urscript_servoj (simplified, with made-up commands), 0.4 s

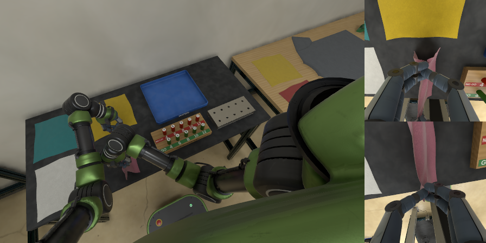R joints -41 8 105 26 -83 140, 403 117 120, -1 -3 -100, -9 -100 3, 0, tips 0 -3 141, 12 7 144, -12 5 144. L joints -6 23 85 39 -103 102, 592 103 126, 0 3 -100, -8 -100 -3, 0, tips 0 0 139, 12 -2 143, -12 -2 143. Torso joints 736. Base. Camera 94 -28 865, 45 -22 -86, -43 -90 0
right: servoj([-0.7157, 0.1314, 1.8276, 0.4488, -1.4567, 2.4378])
right: rq_move(255)
right: set_thumb([0.000, -0.003, 0.141])
right: set_index([0.012, 0.007, 0.144])
right: set_middle([-0.012, 0.005, 0.144])
left: servoj([-0.1079, 0.3978, 1.4749, 0.6842, -1.7920, 1.7782])
left: rq_move(255)
left: set_thumb([0.000, 0.000, 0.139])
left: set_index([0.012, -0.002, 0.143])
left: set_middle([-0.012, -0.002, 0.143])
set_torso([0.736])
set_base([0.000, 0.000, 0.0000])

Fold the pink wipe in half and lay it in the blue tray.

right: servoj([-0.6409, 0.1275, 1.9303, 0.4803, -1.5776, 2.4219])
right: set_thumb([0.000, 0.016, 0.129])
right: set_index([0.012, -0.010, 0.135])
right: set_middle([-0.012, -0.011, 0.135])
left: servoj([-0.1657, 0.4507, 1.4699, 0.6826, -1.7936, 1.8528])
left: set_thumb([0.000, -0.016, 0.129])
left: set_index([0.012, 0.012, 0.135])
left: set_middle([-0.012, 0.012, 0.136])
set_base([0.000, 0.000, -0.0001])
